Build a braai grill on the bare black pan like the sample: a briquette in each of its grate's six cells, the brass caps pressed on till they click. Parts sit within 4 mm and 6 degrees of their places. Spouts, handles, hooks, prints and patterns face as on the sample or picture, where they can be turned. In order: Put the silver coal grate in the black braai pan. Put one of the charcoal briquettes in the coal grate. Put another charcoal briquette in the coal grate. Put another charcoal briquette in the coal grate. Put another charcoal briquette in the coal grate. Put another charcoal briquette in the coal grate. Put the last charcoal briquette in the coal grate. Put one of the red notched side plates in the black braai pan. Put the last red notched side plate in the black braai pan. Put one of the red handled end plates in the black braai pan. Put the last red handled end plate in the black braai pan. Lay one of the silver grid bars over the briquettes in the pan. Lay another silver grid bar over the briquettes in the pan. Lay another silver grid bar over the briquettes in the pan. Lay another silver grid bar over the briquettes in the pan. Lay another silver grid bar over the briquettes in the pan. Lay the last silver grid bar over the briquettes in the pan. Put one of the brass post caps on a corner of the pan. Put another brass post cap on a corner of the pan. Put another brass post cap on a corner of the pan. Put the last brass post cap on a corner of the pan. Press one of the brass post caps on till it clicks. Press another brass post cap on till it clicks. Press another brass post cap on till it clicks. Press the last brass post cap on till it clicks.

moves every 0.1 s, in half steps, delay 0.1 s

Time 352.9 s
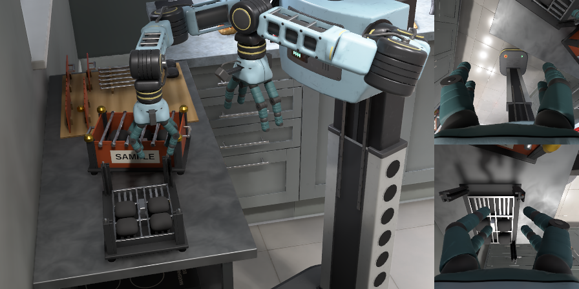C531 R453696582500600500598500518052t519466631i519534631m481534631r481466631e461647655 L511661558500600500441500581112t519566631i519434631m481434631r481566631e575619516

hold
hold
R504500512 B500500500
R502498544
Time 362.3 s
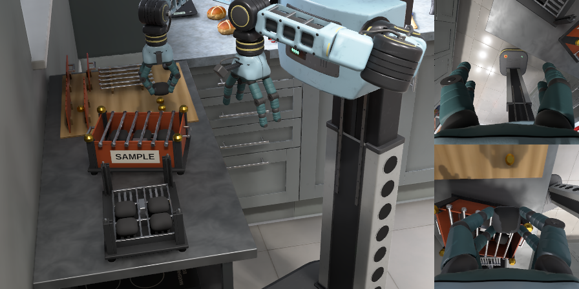C531 R451693655500600501598500518036t519474630i519527631m481526631r481474630e477642726 L511661562500600500441500581112t519566631i519434631m481434631r481566631e575619522

R505462365e416510384
R505466365e427504380
R505474365e438498374
R506484362e450500371
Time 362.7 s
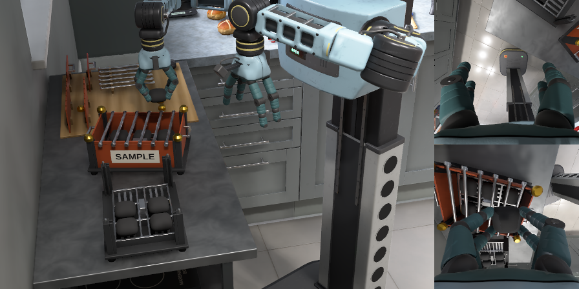C531 R451687632500600501598499518036t519474630i519527631m481526631r481474630e464643706 L511661561500600500441500581112t519566631i519434631m481434631r481566631e575619522

R506496362e461502367
R505506360e473504363
R504516363e485512366
R504526363e496510369
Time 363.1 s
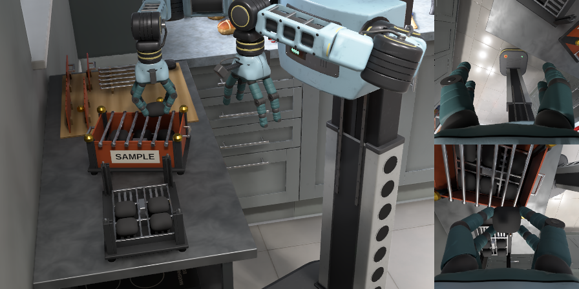C531 R451687609501600501598499518036t519474630i519527631m481526631r481474630e458643684 L511661561500600500441500581112t519566631i519434631m481434631r481566631e575619522

R503534366
R504540368
R503548379
R503562395
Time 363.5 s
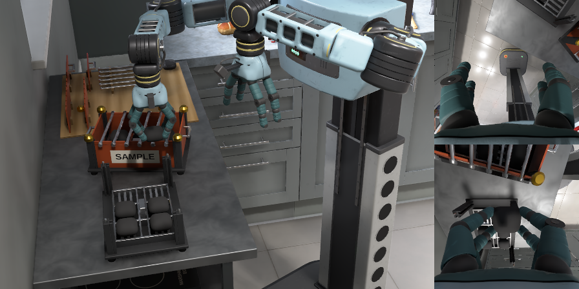C531 R452692589501600502598499518036t519474630i519527631m481526631r481474630e459645667 L511661561500600500441500581112t519566631i519434631m481434631r481566631e575620522

R500576421
R501588450
R499584476
R498572492
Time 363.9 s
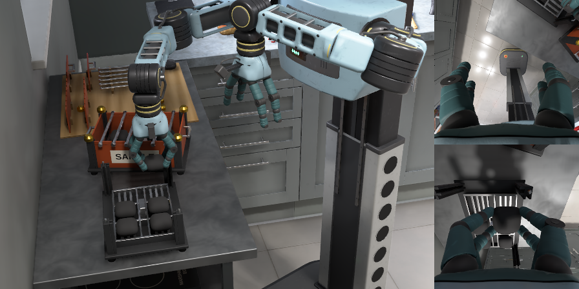C531 R452707575501600501598499518036t519474630i519527631m481526631r481474630e465650651 L511661561500600500441500581112t519566631i519434631m481434631r481566631e575620522

R498548501
R499526503
hold
hold
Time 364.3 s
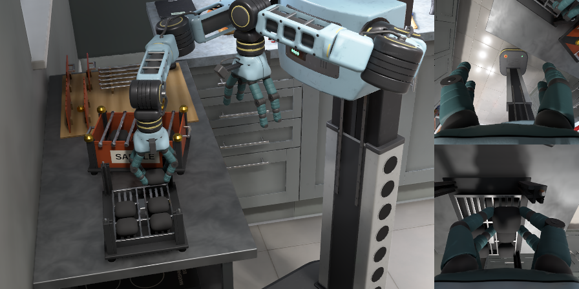C531 R452713575500600501598500518036t519474630i519527631m481526631r481474630e465653650 L511661561500600500441500581112t519566631i519434631m481434631r481566631e575620522

R502500504
hold
R502502504
R501512502
R499524503
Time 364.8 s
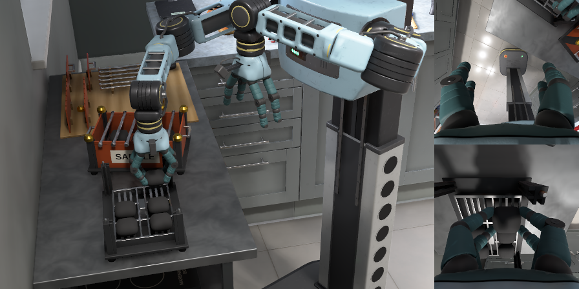C531 R452713575500600500598500518036t519474630i519527631m481526631r481474630e465653651 L511661561500600500441500581112t519566631i519434631m481434631r481566631e575620522

R499532503
R501534502
R501532502
R501528502
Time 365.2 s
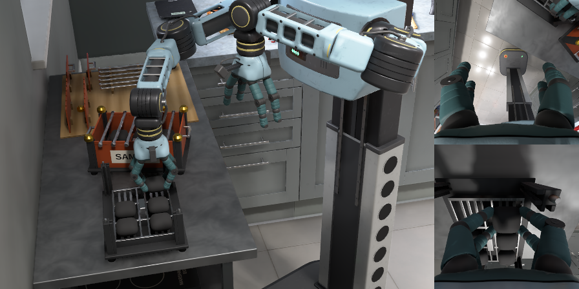C531 R452718575500600501598500518036t519474630i519527631m481526631r481474630e466655650 L511661561500600500441500581112t519566631i519434631m481434631r481566631e575620522

R501518502
hold
hold
hold
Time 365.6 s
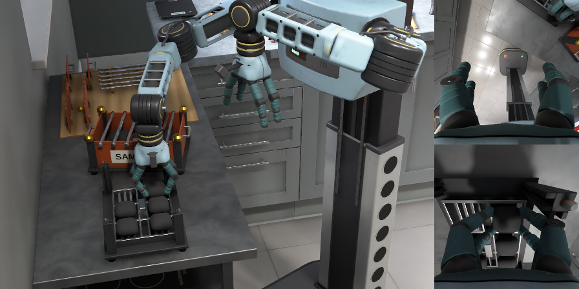C531 R451722575500600500598500518036t519474630i519527631m481526631r481474630e467656650 L511661561500600500441500581112t519566631i519434631m481434631r481566631e575620522

hold
hold
hold
R501498506
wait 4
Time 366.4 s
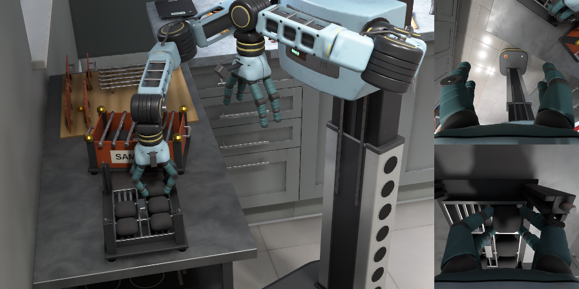C531 R451722576500600500598500518036t519474630i519527631m481526631r481474630e466656650 L511661561500600500441500581112t519566631i519434631m481434631r481566631e575620522

R501500502t500510497i499483495m499483495r499517495
Rt500504499i500494499m500494499r500506499
Rt500499500i500501500m500501500r500499500
Rt500497500i500503500m500503500r500497500
Rt500495500i500505500m500505500r500495500
Rt500494500i500506500m500507500r500493500
hold
Ri500503500m500503500r500497500
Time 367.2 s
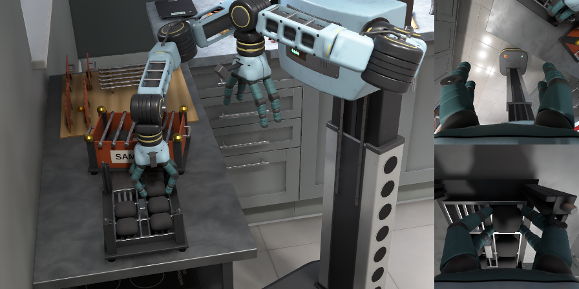C531 R451722576500600500598500518046t519469630i519531631m481531631r481469631e466657650 L511661561500600500441500581112t519566631i519434631m481434631r481566631e575620522

R504494503i500501500
R502478504
R501454502
R501426502
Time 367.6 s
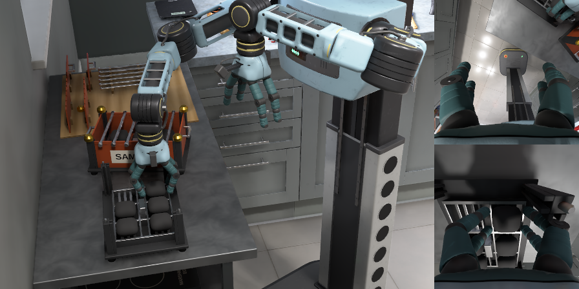C531 R451721576500600500598500518051t519466630i519534631m481534631r481466631e466656650 L511661561500600500441500581112t519566631i519434631m481434631r481566631e575620522

R502404504
R503392514
R502392530
R501412563
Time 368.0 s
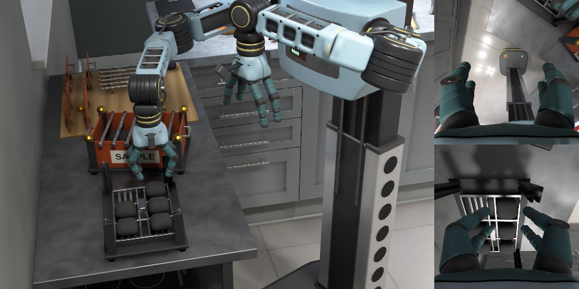C531 R451705577500600500598500518051t519466630i519534631m481534631r481466631e463648653 L511661561500600500441500581112t519566631i519434631m481434631r481566631e575620522

R499436595
R498464623
R497484639
R498496645
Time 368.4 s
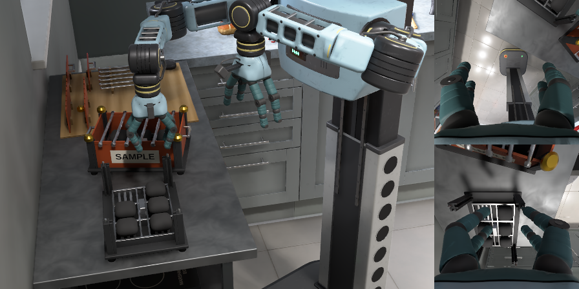C531 R451694591499600500598501518051t519466630i519534631m481534631r481466631e459646671 L511661561500600500441500581112t519566631i519434631m481434631r481566631e575620522

R499500647
R499500647
R500500648
R500500648
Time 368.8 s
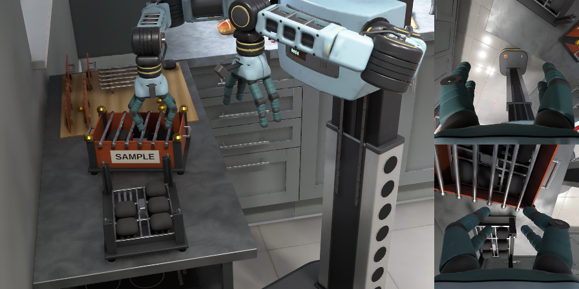C531 R450694612499600499598501518051t519466630i519534631m481534631r481466631e459646689 L511661561500600500441500581112t519566631i519434631m481434631r481566631e575620522

R501500648
R501502648
R499502647
R499500647
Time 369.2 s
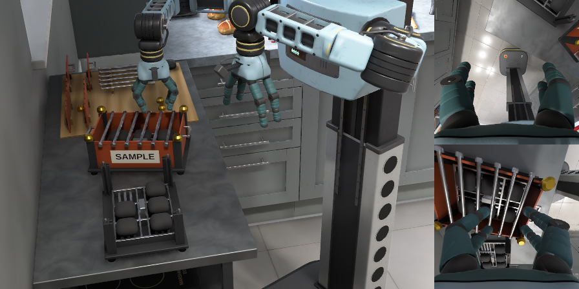C531 R450694637499600499598501518051t519466630i519534631m481534631r481466631e466645712 L511661561500600500441500581112t519566631i519434631m481434631r481566631e575620522

R500500646
R500502646
R501506648
R500510646
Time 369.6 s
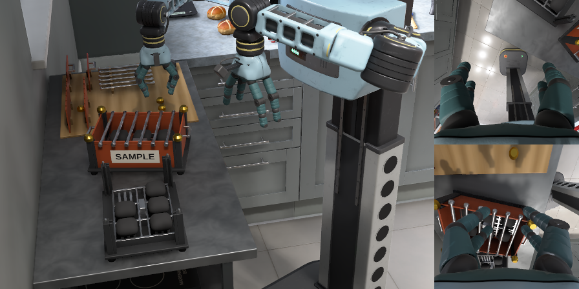C531 R449695664500600499598500518051t519466630i519534631m481534631r481466631e486639734 L511661562500600500441500581112t519566631i519434631m481434631r481566631e575620522

R500512646
R500516644e601478547
R500518644e595482537
R500524641e586488528
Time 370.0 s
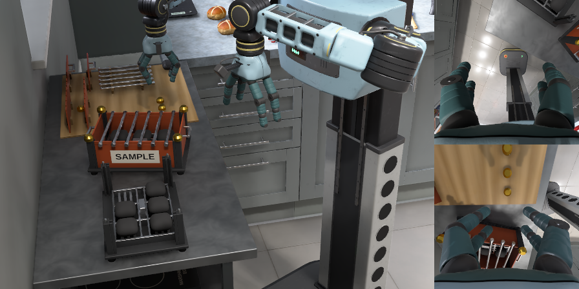C531 R448697688500600499598500518051t519466630i519534631m481534631r481466631e503635744 L511661562500600500441500581112t519566631i519434631m481434631r481566631e575619522

R500526641
R500528641
R500528641
R502526640502498499500
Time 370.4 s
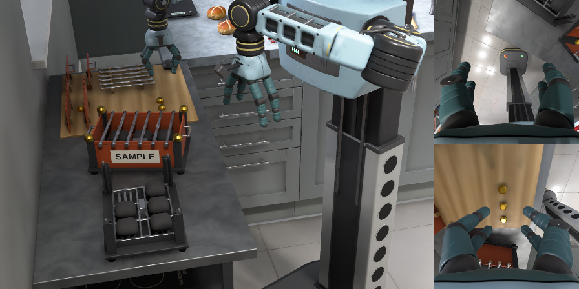C531 R448702711500600499598500518051t519466630i519534631m481534631r481466631e516633747 L511661562500600500441500581112t519566631i519434631m481434631r481566631e575619521

R500526641e536498504
R500526641e524508503
R500528641
R500528641
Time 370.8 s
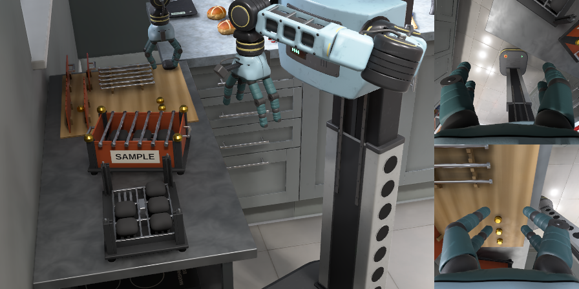C531 R447706732501600499598499519051t519466630i519534631m481534631r481466631e520633747 L511661562500600500441500581112t519566631i519434631m481434631r481566631e575620521

R500528641
R499526640e484514499
R499526638e472520498
R499526629e467526497
